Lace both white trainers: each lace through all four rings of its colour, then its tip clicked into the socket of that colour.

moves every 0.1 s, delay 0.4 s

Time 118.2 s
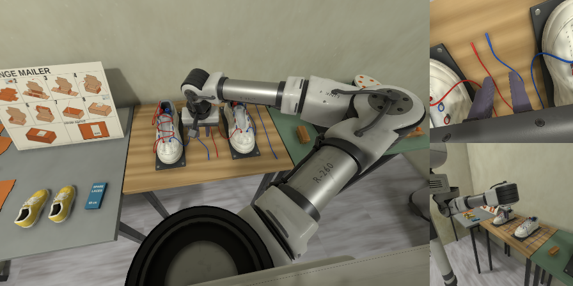C554 R493632347499600509400499496023e569556297 E491554

hold
R500500500
hold
R499501500500499500496
R494509501499497500500
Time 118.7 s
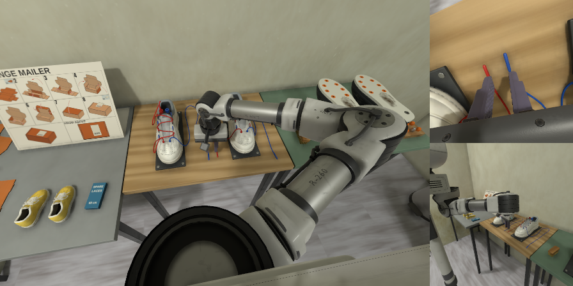C554 R498649344500600500400500496023e572566297 E491554

R489517502499495499500
R491519502500496499500
R496516501
R499509500
R500506500500500500482
hold
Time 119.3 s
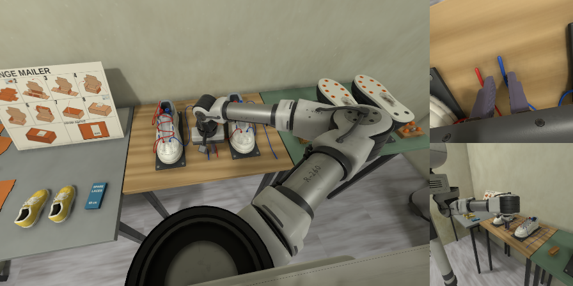C554 R495654344500600500400500491019e570568300 E491554

R505506500500500499500
hold
R504506500
hold
hold
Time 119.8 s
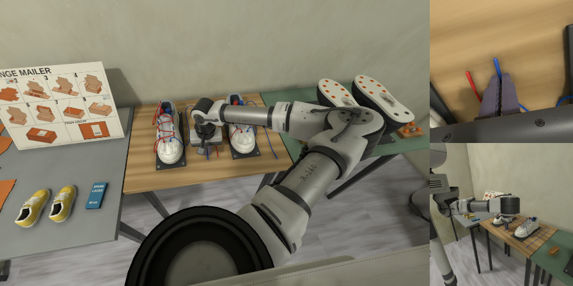C553 R494656345499600500400499491004e569570302 E491554

R504506500500500498514
hold
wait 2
R503506500
hold
R499503500
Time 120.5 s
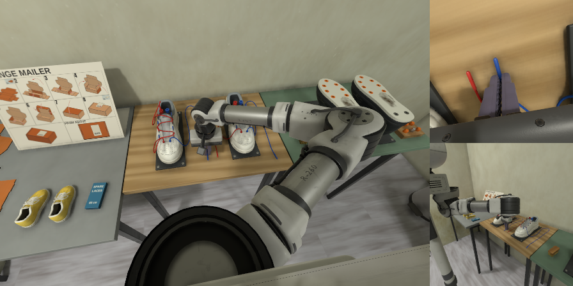C553 R494656345499600500400499490004e569570302 E491554

R499497500
R498495499
R499495499
R500498500
hold
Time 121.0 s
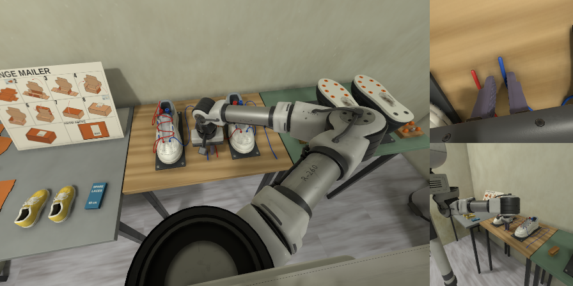C553 R495656345500600500400500491017e569570301 E491554

hold
R499506500500499500500
R498511499500498500482
R498508499
R499506500
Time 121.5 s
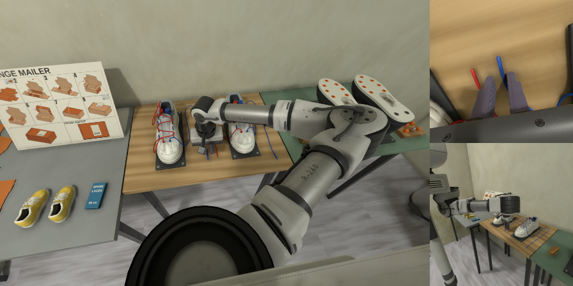C554 R495654345500600500400500490018e569569301 E491554

hold
R503506500
hold
hold
hold
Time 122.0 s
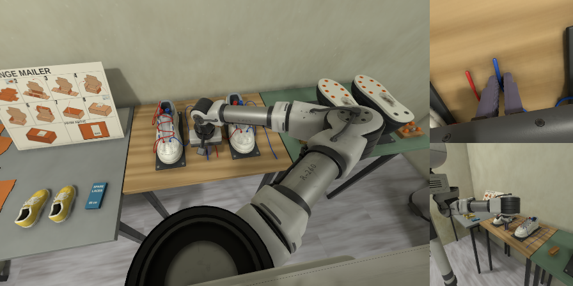C553 R493656345499600500401499489005e569570302 E491554

R504490503502511499500
R502474506505523500500e505491493
R491461504509534503500e505486492
R481460501511541506500
R473466498512546509500
R468473496512548511500
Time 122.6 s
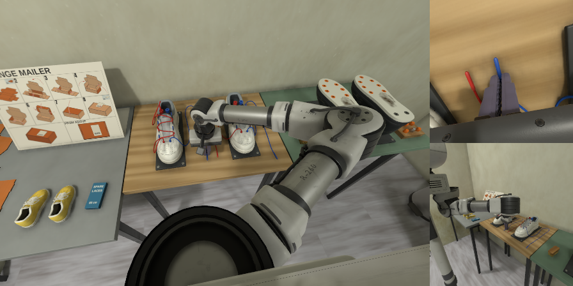C554 R494655345500600501400500495004e569569301 E491554

R465480497511548514500
R464485500510547516500
R463491503508545516500e480513524
R463495505506539515500
R466498506504525510500
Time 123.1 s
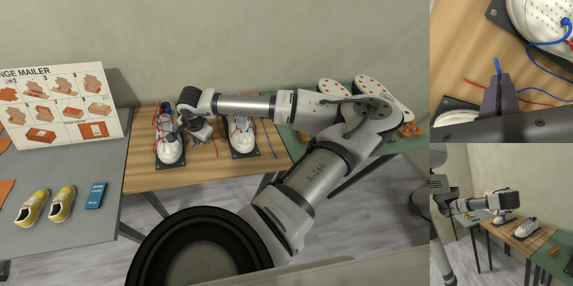C554 R483636345497598521424484563004e568562301 E491554

R472499505502511505500
R483500503
hold
hold
hold
